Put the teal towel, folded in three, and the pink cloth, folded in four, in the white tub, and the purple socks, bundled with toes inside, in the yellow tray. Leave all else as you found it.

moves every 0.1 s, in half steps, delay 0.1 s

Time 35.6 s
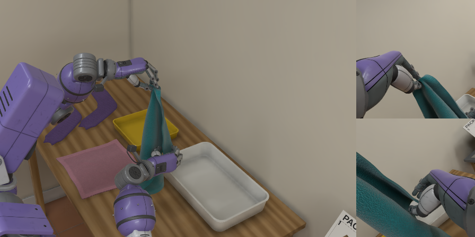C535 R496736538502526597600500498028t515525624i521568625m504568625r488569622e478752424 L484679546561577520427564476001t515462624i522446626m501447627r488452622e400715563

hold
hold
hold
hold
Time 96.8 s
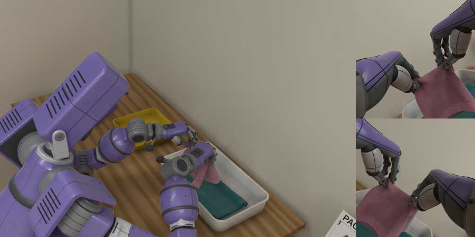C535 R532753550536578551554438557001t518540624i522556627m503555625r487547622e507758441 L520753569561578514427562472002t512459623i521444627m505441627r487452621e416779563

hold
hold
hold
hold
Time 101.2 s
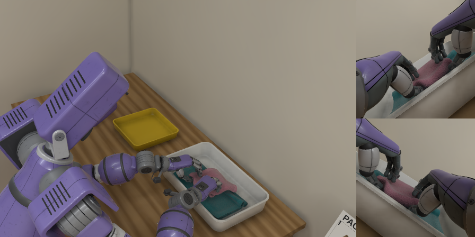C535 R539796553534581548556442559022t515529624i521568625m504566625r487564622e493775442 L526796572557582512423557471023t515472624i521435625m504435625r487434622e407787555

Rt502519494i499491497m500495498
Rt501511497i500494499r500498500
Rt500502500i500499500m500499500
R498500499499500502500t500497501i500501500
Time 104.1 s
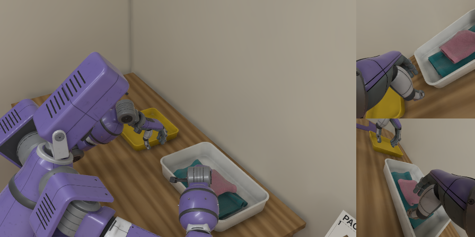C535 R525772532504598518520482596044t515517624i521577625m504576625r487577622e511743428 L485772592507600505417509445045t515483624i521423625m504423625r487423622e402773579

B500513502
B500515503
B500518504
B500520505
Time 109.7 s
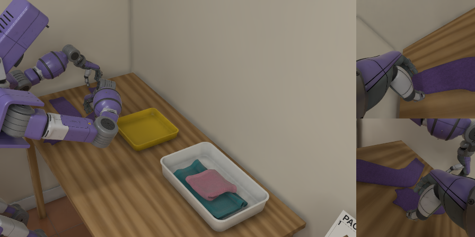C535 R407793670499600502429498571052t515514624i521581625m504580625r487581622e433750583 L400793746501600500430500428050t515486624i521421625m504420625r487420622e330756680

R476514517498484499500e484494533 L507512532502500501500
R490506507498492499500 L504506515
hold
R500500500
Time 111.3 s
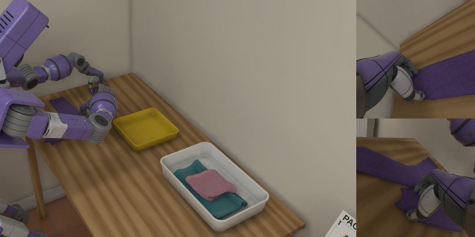C535 R403806674500600500422500562052t515514624i521580625m504580625r487581622e428754588 L402806753500600500430500428050t515486624i521421625m504421625r487420622e337752680

hold
Rt500504500i500497500m500498500r500497500 Lt500496500i500502500m500502500r500503500
Rt500506500i500495500m500495500r500495500 Lt500494500i500505500m500504500r500505500
Rr500495500 Lr500505500
Rt500504500i500496500m500496500r500495500 Lt500495500i500505500m500504500r500505500
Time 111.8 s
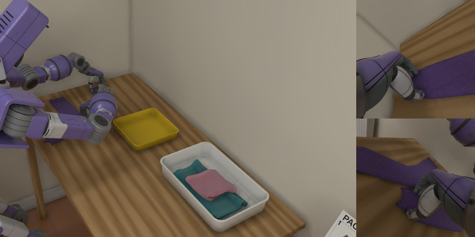C535 R403806674500600500422500562044t515518624i521577625m504577625r487576622e428754588 L402806753500600500430500428043t515482624i521424625m504423625r487424622e337752680

Rt500503500i500496500m500496500r500495500 Lt500496500i500504500m500504500r500505500
Rt500503500i500496500m500496500r500495500 Lt500496500i500504500m500504500r500505500
Rt500503500i500496500m500496500r500495500 Lt500496500i500504500m500504500r500505500
Rt500503500i501496500m500496500r500495500 Lt500496500i500504500m500504500r500505500
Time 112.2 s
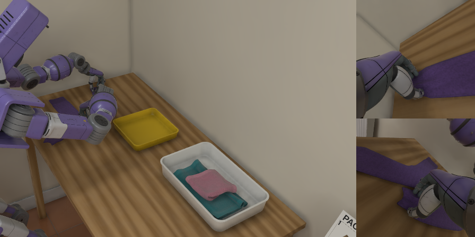C535 R403806674500600500422500562036t515521624i520573625m504572625r487570622e428754588 L402806753500600500430500428035t515478625i521429625m504428625r487431622e337752680

Rt500503500i501496500m500496500r500495500 Lt500495500i500504501m500504501r500505500
Rt500504500i500496500m500496500r500495500 Lt500495500i500504501m500504501r500505500
Rt500504500i500496500m500496500r500495500 Lt500495500i500505500m500504500r500505500
Rt500504500i500496500m500496500r500494500 Lt500495500i501507500m500506500r500505500
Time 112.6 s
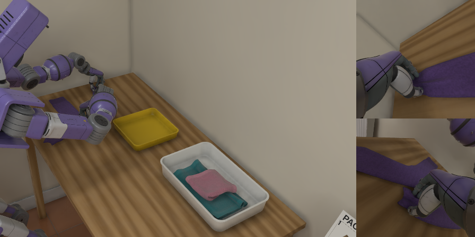C535 R403806674500600500422500562029t515524624i521569625m504568625r487565622e428754588 L402806753500600500430500428026t515474625i520433626m504432626r487436622e337752680

Rt500504500i500496500m500496500r500494500 Lt500495500i501508500m500506500r500505500
Rt500504500i500496500m500496500r500494500 Lt500495500i500507500m500505500r500506500
Rt500504500i500496500m500496500r500494500 Lt500495500i500508500m500505500r500506500
Rt500504500i500496500m500496500r500494499 Lt500494500i500508499m500505500r500506500
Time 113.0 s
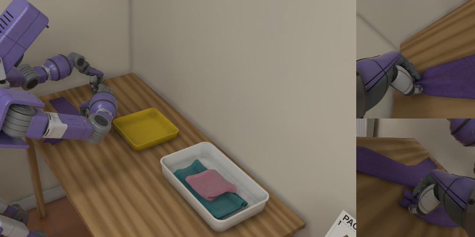C535 R403806674500600500422500562021t515528624i521564625m504563625r487558622e428754588 L402806753500600500430501428015t516469625i521441626m504439625r487443622e337752680

Rt500505500i500496500m500496500r500494499 Lt499494500i500508499m500505500r500506500
Rt500505500i500496500m500496500r500494499 Lt499493500i500508499m500505500r500506500
Rt500505500i500496500m500496500r500495500 Lt499493499i500506499m500505500r500506500
Rt500505500i500496500m500496500r500495500 Lt500492499i500507498m500505500
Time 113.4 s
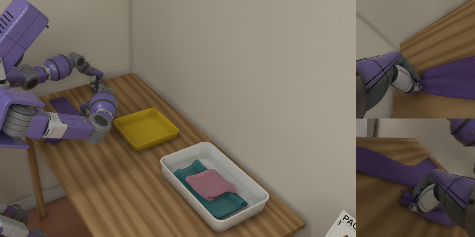C535 R403806674500600500422500562011t515533625i521560625m504559625r487552622e428754588 L402806753500600500430500428002t515464625i521448626m504445626r487450622e337752680

Rt500505500i500496500m500496500r500495500 Lt500491499m500505500
Rt499506499i500496500m500496500 Lt500496499m500506500
Rt499506499i500495500m500496500 Lm500506500r500501500
Rt499507499i500495500m500495500 Lt501487496i499505498m500503498
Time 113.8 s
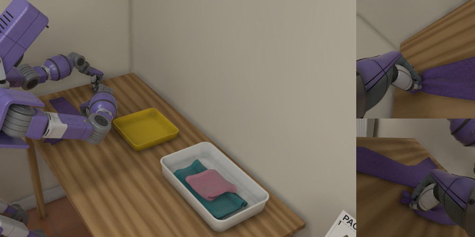C535 R403806674500600500422500562004t515536625i521556626m504555625r487549622e428754588 L402806753500600500430500428000t515465626i522450625m504450627r487453622e337752680

Ri500494500m500495500 Lt503472489i498513494m500506495
Rt500502499i500493499m500494500 L498506499t505459480i497520490m501509493
Ri500492498m500494499 Lt505456476i496523488m501511493
Rt500511497m500497498
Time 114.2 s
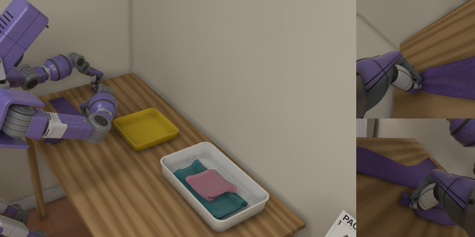C535 R403806674500600500422500562002t516534625i521551626m504551626r487548622e428754588 L402806752500600500430500428000t515461625i522449626m504450624r487453622e336752680

Rt502527490i498487494m501494496
Rt504540481i497480490m501490494 Lm502510495
R501502498t505543477i497476487m501488493 L500502500
R500492497 L498492499
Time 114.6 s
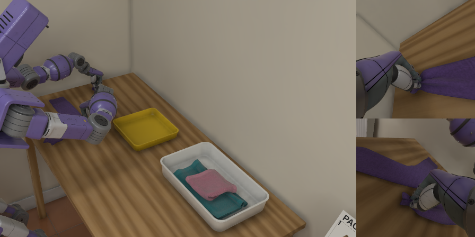C535 R403806674500600500422500562000t515537625i521552626m504552626r487548622e428754588 L402806752500600500430500428000t515461625i522448626m504450624r487453622e336752680

R495476494 L492474497
R491448489 L487448491
R486428482 L482428484500498500500
R485424469500498500500t505541477i497475487m502487493 L477426471500496500500
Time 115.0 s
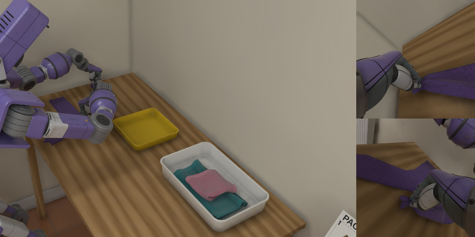C535 R401796671500600500422500563000t515538625i522552626m503552626r487548622e432750586 L399796750500600500431500428000t515460625i522448626m505450625r487453622e331755680

R489434457500494500500e530472472 L471434455500494500500
R492448443499490502500e532478459 L467448437498490499500
R496462430499488502500 L463460424497486500500
R498470427499488502500 L464470420499486502500
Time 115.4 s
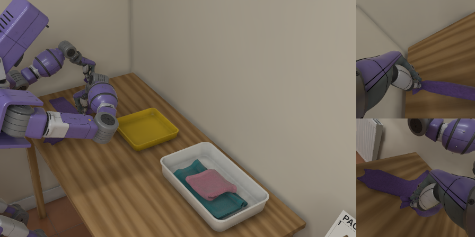C535 R399784659500600500418500557000t515538625i521552626m502551626r487548622e438746577 L392784737500600500436501423000t515460625i522448626m505450625r487453622e320763679

R498474434500488500500 L468472428499486502500
R499482450 L475480442497490500500
R499488470497494500500 L484488464497494500500
R499494484 L492496484
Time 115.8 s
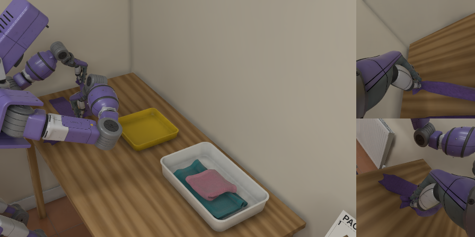C535 R399780648500600500415500552000t515538625i521552626m502551626r487548622e442745569 L387780725501600500442501418000t515460625i522448626m505450625r487453622e314768676

R501498496 L498500496
hold
hold
L500500500
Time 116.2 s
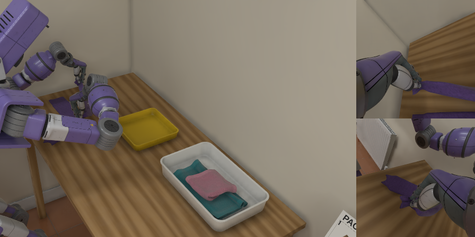C535 R399779648500600500414500551000t515538625i521552626m502551626r487548622e442745569 L387779725500600500443500418000t515460625i522448626m505450625r487453622e314768676

hold
hold
hold
R491510499 L491510499
R480522498 L480522498
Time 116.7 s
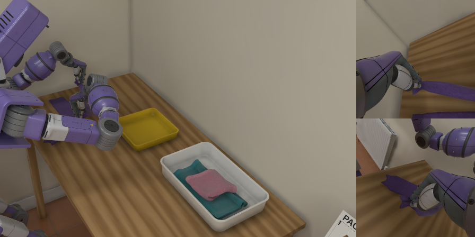C535 R399780648500600500414500551000t515538625i521552626m502551626r487548622e442746569 L387780724500600500443500418000t515460625i522448626m505450625r487453622e313768676

R464538496 L464538496
R449550493 L450550494e438522483
R435558490 L437560492
R431560490 L430560491
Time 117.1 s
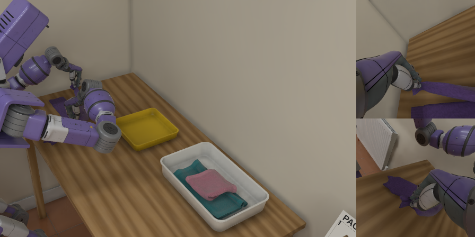C535 R390789646500600500414500551000t515538625i521552626m502551626r487548622e439752570 L378789723500600500443500418000t515460625i522448626m505450625r487453622e301773672

R431556490 L430554491
R434548492502500501500 L435548490
R446538493e483522507 L447540491
R460528494 L459530495
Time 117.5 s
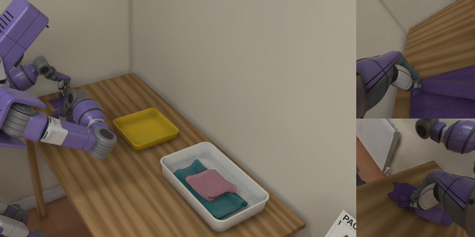C535 R375800645500600500414500551000t515538625i521552626m502551626r487548622e434759571 L363800721500600500442500418000t515460625i522448626m505450625r487453622e286776665

R474522496 L471522496
R482514497t505541478m503488493 L482514497t505459477
R493506500t504528486i499485493m502496496r500506501 Lt503472486i498514493m500502497r500493501
Rt501502497i500506499m500511499r500514501 Lt501499497i499493499m499487500r499483501
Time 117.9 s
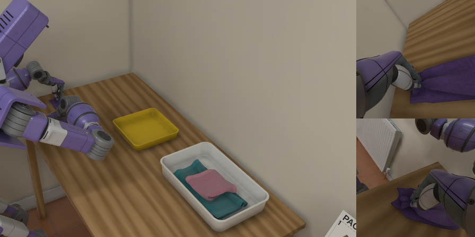C535 R370804644500600500414500551000t516538625i521552626m507552626r487548622e432761572 L358804721500600500443500418000t515460625i522448626m505450625r487453622e282776663

Rt499482500i499519500m498516499r499521500 Lt500518499i499480499m499478501r500475500
Rt498478500i497522499m498518499r500521499 Lt499524500i498480500m499481501r500482500
Rt499478501i498519499m499515500r501514499 Lt500524501i498481500m500485501r501492499
Rt500491500i499508500m499508501r501508499 Lt500510500i499492500m500494500r501494499
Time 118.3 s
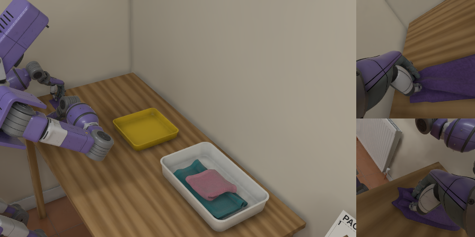C535 R370804644500600500414500551032t515523624i521570625m504569625r486570622e432761572 L358804721500600500443500418032t515476624i522430625m504430625r487430623e282776663

Rt500499500i500502500m500503501 Lt500502500i499498500
hold
Lt500499500
hold
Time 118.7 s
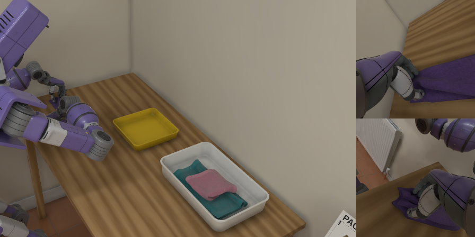C535 R370804644500600500414500551041t515519624i521574625m504575626r487575621e432761572 L358804721500600500443500418041t515481624i521426626m504426625r488425622e282776663

hold
R498484499t500495500i500505500m500505500r500505500 L498484499
R497466500500502500500t500489500i500511500m500511500r500511500 L497468500
R498456503500508500500 L497452500501502498500
R500456507500514500500 L501446498501506498500
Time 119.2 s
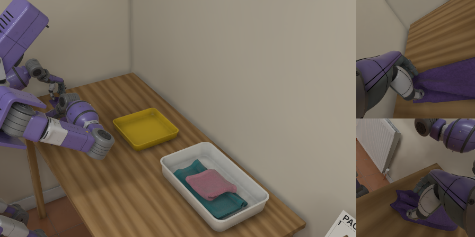C535 R369798644500600500416500554058t515511624i521583625m504584626r487584621e433759573 L357798721501600500442500418041t515481624i521426626m504425625r488425622e282774665

R502468511500524500500 L504452498501510498500
R505484514500532500500 L508464499502514497500
R504494515500538500500 L510470497502514497500
R506500516500538500500 L510474497502514497500
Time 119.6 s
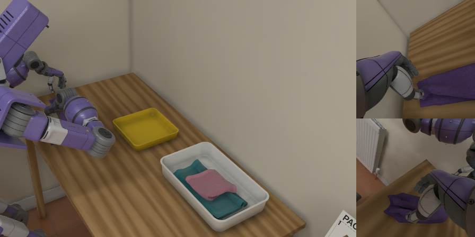C535 R370794647500600500430500571062t515508624i521585625m504586626r487586621e433759573 L359789720502600502435503424041t515481624i521426626m504425625r488425622e282771668

R506500516500536500500 L511474498504514495500
R506500516500538500500 L511474498504516495500
R506500516500538500500 L510476497502516497500
R506498516500538500500 L508476499502516497500
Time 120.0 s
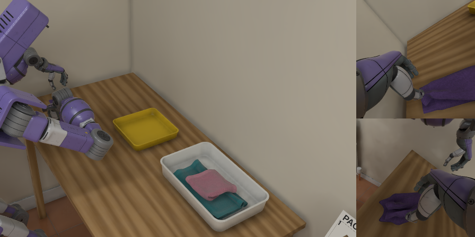C535 R372794651500600500456500590062t515508624i521585625m504586626r487586621e431762574 L362783720506600504426507433041t515481624i521426626m504425625r488425622e281769670

R506498516500538500500 L511474498504514495500
R506500516500538500500 L511474498504514495500
R506500516501538498500 L510474497502516497500
R506500516501538498500e483510517 L508474499502516497500
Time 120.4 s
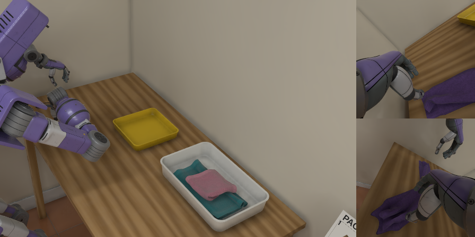C535 R373794654500600500480500598062t515508624i521585625m504586626r487586621e427765576 L364778719509599505420510441041t515481624i521426626m504425625r488425622e282767672

R504500515500538500500 L510474500504516495500
R506500516500538500500 L511476498504514495500
R506500516500538500500 L511474498502514497500
R506498516500538500500 L510474497502516497500
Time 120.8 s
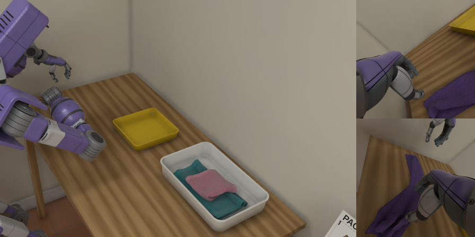C535 R374793657499600500509500600062t515508624i521585625m504586626r487586621e422768580 L366772719512599506414514451041t515481624i521426626m504425625r488425622e282765674

R507500515500536497500 L510476497502514497500
R505500514500534497500 L508478499504514495500
R505500511500524500500 L506484499502510497500
R503498507500514500500 L506488499501506498500
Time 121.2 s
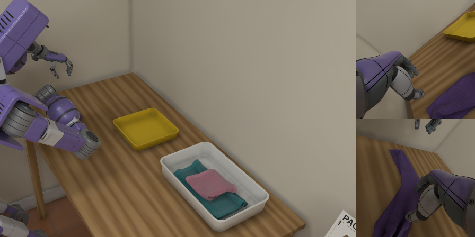C535 R375793660500600500532500595062t515508624i521585625m504586626r487586621e416770584 L368768719516599507410517460041t515481624i521426626m504425625r488425622e283763676

R502500504500508500500
hold
hold
hold
R498506499
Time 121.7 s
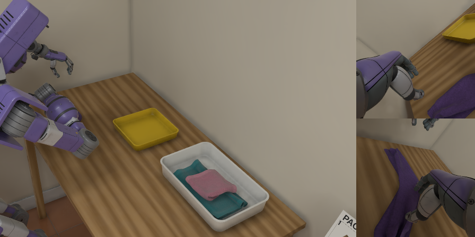C535 R375793661500600500536500593062t515508624i521585625m504586626r487586621e416770585 L368767718516598507410517461041t515481624i521426626m504425625r488425622e284763677

R497516500
R497528500
R497538500e500508490
R496544502e498508489
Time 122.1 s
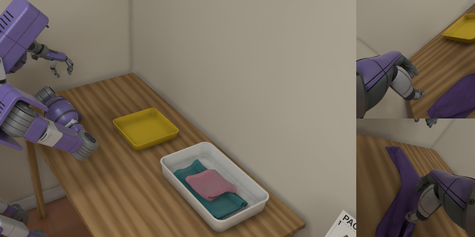C535 R375800661500600500536500593062t515508624i521585625m504586626r487586621e415772584 L368767718516598507410517461041t515481624i521426626m504425625r488425622e284763677

R496542502
R497532500
R500520500
R500510500
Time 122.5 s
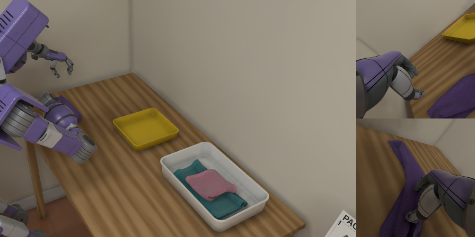C535 R374806661500600500535500594062t515508624i521585625m504585625r487586621e414774582 L368767718516598507410517461041t515481624i521426626m504425625r488425622e284763677

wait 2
R500504500t500505500i500497500m500497500r500497500
Rt500507500i500494500m500495500r500495500
Rr500495500
Ri500495500m500495500r500495500
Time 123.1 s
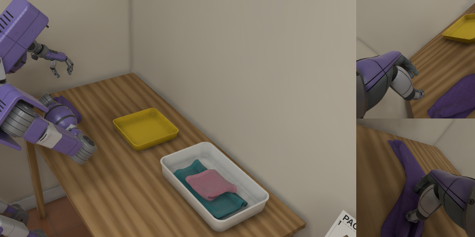C535 R374806661500600500535500594054t515512624i521581625m504582625r487581621e414774582 L368767718516598507410517461041t515481624i521426626m504425625r488425622e284763677

Rt500505500i500495500m500495500r500495500
Ri500495500m500495500r500495500
Ri500495500m500495500r500495500
Rt500504500i500495500m500495500r500495500
